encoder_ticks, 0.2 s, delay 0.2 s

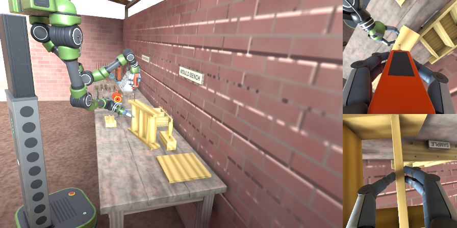R joints -39 10 68 -68 -83 -10, 605 -35 151, 87 -6 -49, 8 100 1, 11, tips 0 -14 143, 12 14 146, -12 14 146. L joints -30 36 92 -27 -96 -145, 621 -37 406, 1 -1 -100, 97 26 1, 35, tips 0 26 144, 12 -27 146, -12 -26 146. Torso joints 749. Base. Camera -315 -1449 745, 66 69 -31, 74 -67 8
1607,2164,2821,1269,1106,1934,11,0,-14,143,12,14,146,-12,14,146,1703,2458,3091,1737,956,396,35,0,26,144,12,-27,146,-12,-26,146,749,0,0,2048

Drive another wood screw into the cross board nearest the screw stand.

1614,2153,2836,1267,1124,1917,0,0,13,128,12,-13,132,-12,-12,132,1702,2447,3083,1738,972,397,20,0,-6,130,12,0,137,-12,0,137,748,0,0,2048
